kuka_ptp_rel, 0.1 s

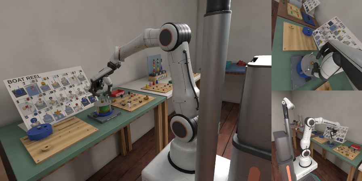R joints 10 5 99 21 70 -96, 611 41 124, 4 3 -100, 63 77 5, 8, tips 25 45 154, 25 86 157, 9 64 89, -13 61 79, -33 60 72. Torso joints 365. Base. Camera -160 533 426, 66 -69 -30, -74 -67 -8

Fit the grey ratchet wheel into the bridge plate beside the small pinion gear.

PTP_REL {A1 0.18, A2 -0.25, A3 -1.79, A4 -1.33, A5 2.11, A6 0.53}
GRIP(14.0)
SET_thumb({thumb_x 0.0, thumb_y -1.6, thumb_z 0.0})
SET_index({index_x 0.0, index_y 1.5, index_z -0.5})
SET_middle({middle_x 0.0, middle_y -0.2, middle_z 2.9})
SET_ring({ring_x -0.2, ring_y -1.2, ring_z 3.8})
SET_little({little_x 0.7, little_y -1.2, little_z 2.7})
